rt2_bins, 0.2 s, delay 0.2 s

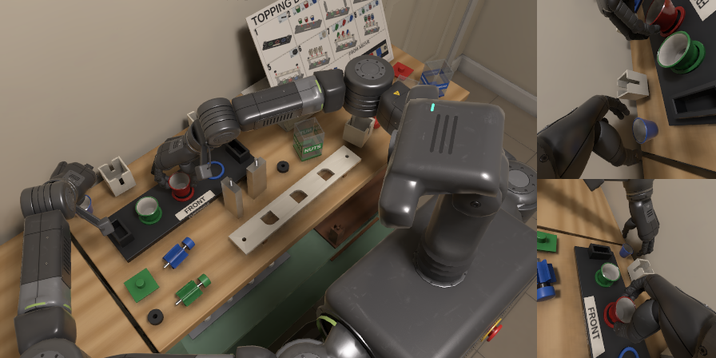R 555 121 59, 2 0 -100, 68 73 1, 40, tips 15 17 124, 24 72 125, 6 72 125, -10 43 56, -22 42 51. L 665 316 65, 42 26 -87, -52 85 0, 66, tips 15 -6 124, 24 -87 125, 6 -87 125, -10 -40 66, -21 -39 60. Base. Camera -15 331 905, 43 -36 -83, -65 -76 -1

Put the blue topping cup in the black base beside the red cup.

0 129 128 125 128 128 128 188 128 128 128 128 128 128 128 128 128 128 128 128 128 128 128 128 129 119 128 128 128 106 128 126 128 128 130 128 128 130 128 128 128 128 128 128 128 128 128 128
